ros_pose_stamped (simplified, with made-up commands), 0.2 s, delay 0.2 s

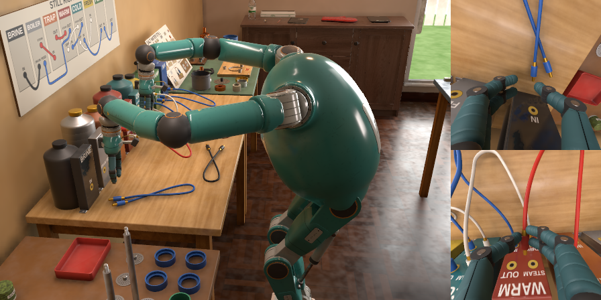R 601 -78 151, 4 1 -100, -2 100 1, 7, tips 0 -15 145, 12 8 146, -12 11 147. L 606 274 82, 4 7 -100, -31 95 5, 26, tips 0 22 145, 12 -21 146, -12 -21 146. Base. Camera 18 1474 821, 16 -88 -45, -98 -17 -2
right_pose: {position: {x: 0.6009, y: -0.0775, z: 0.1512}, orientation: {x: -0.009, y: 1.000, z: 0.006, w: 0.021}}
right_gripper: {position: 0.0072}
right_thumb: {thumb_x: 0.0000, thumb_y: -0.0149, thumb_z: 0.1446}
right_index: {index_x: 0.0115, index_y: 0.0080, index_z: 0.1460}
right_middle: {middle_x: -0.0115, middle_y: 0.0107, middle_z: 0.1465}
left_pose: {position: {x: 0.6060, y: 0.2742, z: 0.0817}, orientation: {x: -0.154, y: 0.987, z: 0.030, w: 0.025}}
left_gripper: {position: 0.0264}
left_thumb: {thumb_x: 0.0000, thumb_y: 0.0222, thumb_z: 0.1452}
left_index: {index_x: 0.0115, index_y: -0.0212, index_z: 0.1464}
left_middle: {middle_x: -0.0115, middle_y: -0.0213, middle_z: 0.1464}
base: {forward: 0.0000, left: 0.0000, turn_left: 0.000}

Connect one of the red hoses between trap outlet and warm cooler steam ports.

right_pose: {position: {x: 0.6179, y: -0.0652, z: 0.1405}, orientation: {x: -0.042, y: 0.999, z: 0.004, w: 0.028}}
right_gripper: {position: 0.0000}
right_thumb: {thumb_x: 0.0000, thumb_y: 0.0088, thumb_z: 0.1325}
right_index: {index_x: 0.0115, index_y: -0.0097, index_z: 0.1368}
right_middle: {middle_x: -0.0115, middle_y: -0.0089, middle_z: 0.1370}
left_pose: {position: {x: 0.6045, y: 0.2934, z: 0.0734}, orientation: {x: -0.162, y: 0.986, z: 0.030, w: 0.024}}
left_gripper: {position: 0.0263}
left_index: {index_x: 0.0115, index_y: -0.0214, index_z: 0.1462}
left_middle: {middle_x: -0.0115, middle_y: -0.0212, middle_z: 0.1465}
